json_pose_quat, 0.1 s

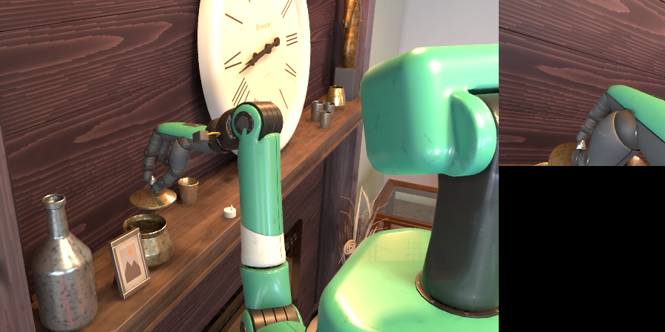R 650 -351 153, 45 20 -87, 87 -31 38, 4, tips 21 40 153, 25 73 154, 9 56 79. Camera -2 390 580, 47 -80 -38, -86 -51 1
{"arm": {"position": [0.650, -0.351, 0.153], "rotation": [0.061, 0.771, 0.583, 0.249], "gripper": 0.004, "thumb": [0.021, 0.040, 0.153], "index": [0.025, 0.073, 0.154], "middle": [0.009, 0.056, 0.079]}}

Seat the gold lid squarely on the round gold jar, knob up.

{"arm": {"position": [0.640, -0.319, 0.148], "rotation": [0.057, 0.770, 0.584, 0.249], "gripper": 0.000, "thumb": [0.023, 0.051, 0.149], "index": [0.026, 0.063, 0.151]}}
